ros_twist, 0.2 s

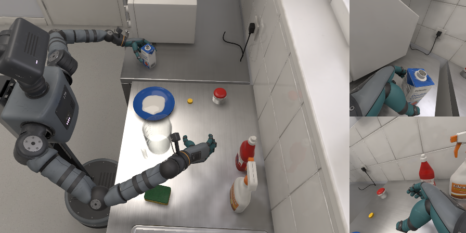R 606 -45 145, -3 82 -58, 100 4 0, 81, tips 15 -1 124, 21 95 126, 4 95 126, -12 95 122, -27 96 106. L 344 516 23, 62 -53 -58, -65 -76 0, 85, tips 15 3 124, 24 -97 125, 6 -96 125, -10 -41 65, -21 -40 59. Camera 545 -541 1059, -3 54 -84, 100 5 -1

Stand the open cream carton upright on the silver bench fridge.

right_twist: {linear: {x: 0.000, y: 0.000, z: 0.000}, angular: {x: 0.00, y: 0.00, z: 0.00}}
right_gripper: {position: 0.081}
right_thumb: {thumb_x: 0.000, thumb_y: 0.000, thumb_z: 0.000}
right_index: {index_x: 0.000, index_y: 0.000, index_z: 0.000}
right_middle: {middle_x: 0.000, middle_y: 0.000, middle_z: 0.000}
right_ring: {ring_x: 0.000, ring_y: 0.000, ring_z: 0.000}
right_little: {little_x: 0.000, little_y: 0.000, little_z: 0.000}
left_twist: {linear: {x: -0.094, y: 0.073, z: 0.100}, angular: {x: 0.00, y: 0.00, z: 0.00}}
left_gripper: {position: 0.086}
left_thumb: {thumb_x: 0.000, thumb_y: 0.000, thumb_z: 0.000}
left_index: {index_x: 0.000, index_y: 0.000, index_z: 0.000}
left_middle: {middle_x: 0.000, middle_y: 0.000, middle_z: 0.000}
left_ring: {ring_x: 0.000, ring_y: 0.006, ring_z: 0.004}
left_little: {little_x: 0.001, little_y: 0.005, little_z: 0.007}
